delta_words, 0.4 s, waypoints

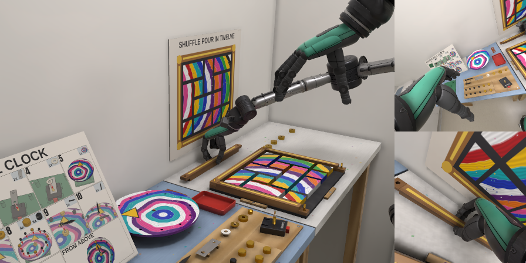R 62 554 1366, 0 100 0, -84 0 55, 17, tips 15 30 124, 24 62 125, 6 62 125, -10 40 64, -21 40 58. L 217 188 781, 0 100 0, 96 0 -28, 96, tips 15 12 123, 21 -106 124, 4 -106 125, -13 -107 122, -28 -104 102. Base. Camera 574, 0 32 95, 100 -1 0

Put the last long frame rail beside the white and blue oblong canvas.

R right 10 up 38 near 7 close 15t502521493i498490497m499489495r500500496l501500497 L right 0
